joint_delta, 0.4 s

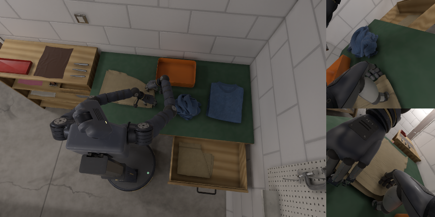R joints 44 28 -48 51 89 -70 -86, 569 -208 818, 0 1 -100, 4 100 1, 50, tips 15 14 124, 21 79 125, 4 79 125, -13 80 122, -28 82 109. L joints 50 -6 -84 58 74 -46 -39, 435 -201 818, 1 0 -100, 7 100 0, 50, tips 15 -14 125, 21 -79 126, 4 -79 126, -13 -80 122, -28 -82 110. Torso joints 800. Base. Camera -186 -345 2361, 36 2 -93, 6 -100 0

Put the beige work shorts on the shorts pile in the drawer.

R502496498491498500497490t500505500i500495500m500496500r500495500l500496500 L497499502493505502491489t501495500i500505500m500506500r500505500l500503500 B500500500
